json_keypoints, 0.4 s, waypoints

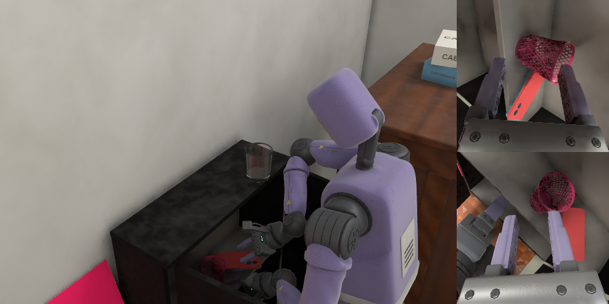R 354 74 674, 67 33 -66, 69 -60 40, 29. L 347 119 563, 77 12 -62, 63 -9 77, 51. Camera -188 870 1584, 51 -69 -52, -80 -59 -1
{"right": {"points": [273.0, 34.4, 753.6, 336.7, 89.0, 664.4, 370.5, 59.7, 683.9]}, "left": {"points": [254.5, 104.7, 637.1, 369.8, 116.1, 589.9, 325.1, 122.2, 535.4]}}

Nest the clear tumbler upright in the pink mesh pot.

{"right": {"points": [274.2, 44.1, 797.7, 321.7, 115.3, 710.2, 362.0, 96.6, 730.5]}, "left": {"points": [254.4, 104.8, 637.2, 369.7, 116.2, 589.9, 325.0, 122.3, 535.4]}}
